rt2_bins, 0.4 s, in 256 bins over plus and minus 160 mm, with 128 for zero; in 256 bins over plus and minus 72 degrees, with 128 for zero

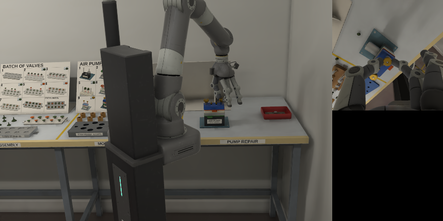R 491 174 944, -1 0 -100, -7 -100 0, 19, tips 0 -23 175, 30 95 176, 0 19 178, -30 95 176. Base. Camera -697 -1167 1521, 51 79 -33, 83 -56 -5

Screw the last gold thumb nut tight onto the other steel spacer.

0 128 127 129 128 128 52 248 128 128 128 128 128 128 128 128 128 128 128 128 128 128 128
